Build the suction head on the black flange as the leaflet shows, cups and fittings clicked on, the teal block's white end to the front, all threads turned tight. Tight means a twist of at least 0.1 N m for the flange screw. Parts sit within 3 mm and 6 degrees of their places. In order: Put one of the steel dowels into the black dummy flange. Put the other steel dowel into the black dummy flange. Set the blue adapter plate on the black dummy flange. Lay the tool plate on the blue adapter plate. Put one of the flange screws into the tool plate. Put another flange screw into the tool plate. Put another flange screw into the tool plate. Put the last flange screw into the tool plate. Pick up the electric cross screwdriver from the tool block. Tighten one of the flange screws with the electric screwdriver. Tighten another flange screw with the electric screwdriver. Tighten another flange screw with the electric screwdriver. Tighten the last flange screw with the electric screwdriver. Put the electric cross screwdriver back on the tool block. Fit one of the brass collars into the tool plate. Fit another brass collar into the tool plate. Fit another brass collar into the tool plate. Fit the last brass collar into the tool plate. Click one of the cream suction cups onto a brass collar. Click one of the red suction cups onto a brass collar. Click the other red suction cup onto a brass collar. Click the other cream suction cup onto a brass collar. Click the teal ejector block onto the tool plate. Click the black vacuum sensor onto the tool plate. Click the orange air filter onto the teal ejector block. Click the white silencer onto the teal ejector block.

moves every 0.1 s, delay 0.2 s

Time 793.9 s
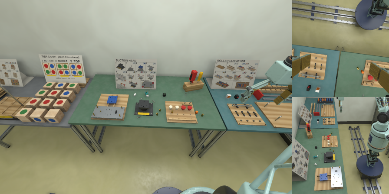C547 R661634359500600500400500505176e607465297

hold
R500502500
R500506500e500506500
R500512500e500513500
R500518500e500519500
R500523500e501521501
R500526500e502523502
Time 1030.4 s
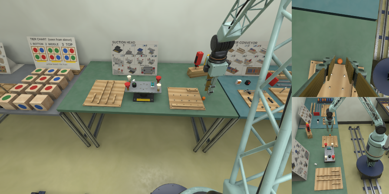C547 R612656403516599499495499400036e579480334

R500506500
hold
hold
hold
R500504500
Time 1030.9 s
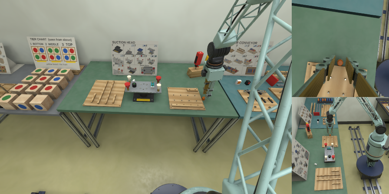C547 R612660403517598499495500400036e580482337

R500509500
R500515500
R500517500
R500516500
R500511499
R499505500
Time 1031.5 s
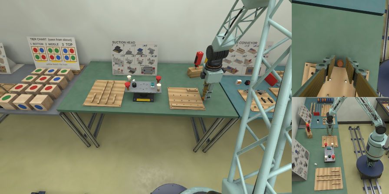C547 R612666403517598499495500400036e581486341

hold
R500500500
R500500499500500500474
R500500500
hold
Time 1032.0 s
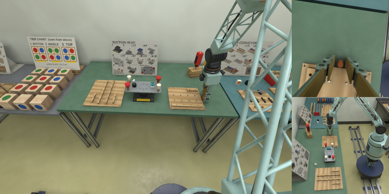C547 R612668403517598499495500400036e581486342

hold
hold
hold
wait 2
R500495500
R500489500
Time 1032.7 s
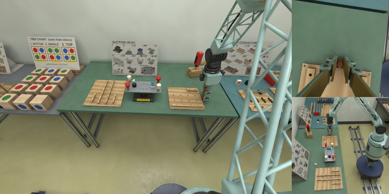C547 R611668403517598499495500400020e581486342

R500479499
R500471500
R500459500
R500451500
R497443500
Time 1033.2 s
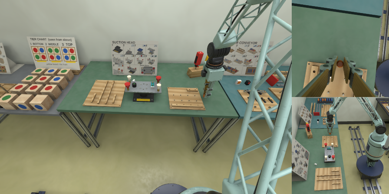C547 R611656403518598500496501400020e579479333

R491441502499499500500
R473450504499496500500
R455463507499493500500
R442478510499491499500
R437487510499491500500
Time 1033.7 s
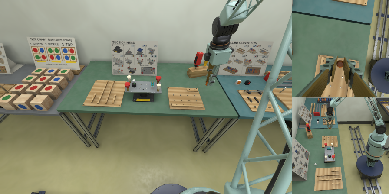C547 R601629405518598502501501400020e569467317

R435494510499491501500
R435497510499490502500
R435499510499490502500
R435501509500490502500
R434502510500490502500
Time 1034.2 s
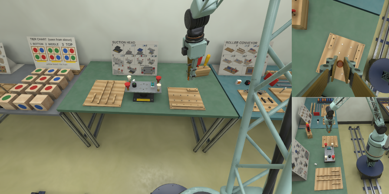C547 R568624410520598503518500402020e552465317

R434503510500490503500
R435504510500490503500
R436506509500489503500
R437507510500490502500
R441509509500491502500
